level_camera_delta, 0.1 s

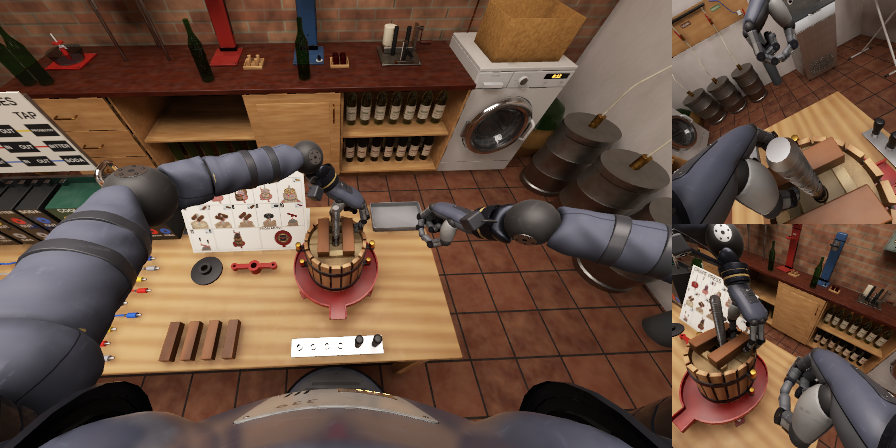R 198 508 315, -38 92 -10, -26 0 97, 0, tips 17 39 106, 19 51 107, 6 44 68, -10 41 61, -21 40 55. L 32 573 393, -5 97 -23, -100 -6 -5, 37, tips 14 -21 124, 24 -72 125, 7 -72 125, -10 -42 57, -22 -41 52. Base. Head 0 55. Camera 831, 0 82 57, 100 0 0

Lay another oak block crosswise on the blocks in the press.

R500500500500500500501t500501500i500498500m500500500r500500500l500500500 L500500500500500500501t500501500i500499500m500500500r500501505l501501505 B500500500
